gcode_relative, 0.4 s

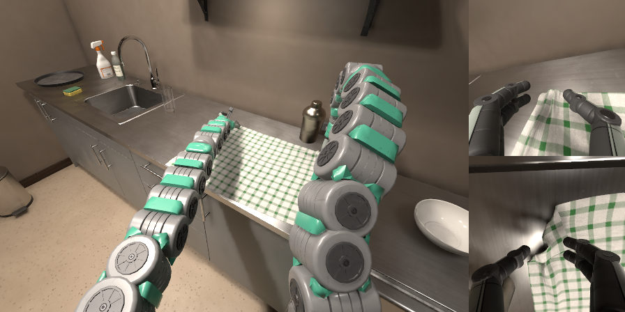R 573 -625 45, 0 0 -100, -61 79 0, 51, tips 0 -35 145, 12 33 146, -12 33 146. L 971 -327 48, 82 -47 -32, -57 -73 -37, 50, tips 0 34 145, 12 -33 147, -12 -33 147. Camera 31 -28 593, 74 -25 -63, -32 -95 0

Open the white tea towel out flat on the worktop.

T1 G91 G1 X0.8 Y1.5 Z35.2 A0.0 B0.0 C-6.0 S50.7
T2 G91 G1 X-14.8 Y-2.2 Z34.2 A-2.7 B-4.1 C0.1 S50.1
